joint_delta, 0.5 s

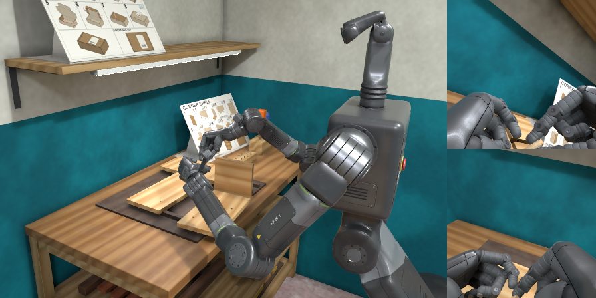R joints 40 25 -31 111 31 -72 51, 539 -71 194, 19 48 -86, 98 -1 21, 0, tips 15 36 124, 16 55 126, 6 44 67, -10 42 59, -22 41 54. L joints 31 14 -35 88 71 -25 32, 548 -65 173, 4 -97 -24, -98 1 -20, 13, tips 17 -27 107, 18 -66 108, 6 -43 74, -10 -42 64, -22 -40 58. Torso joints 313. Base. Camera -106 1038 689, 43 -84 -34, -88 -47 3

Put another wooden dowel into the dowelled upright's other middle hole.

R505505505506508492500500t501505499i501495498m500500500r499500499l501500499 L494521502487577507431499t500499500i500500500m500500500r500501501l501501502 B500500500
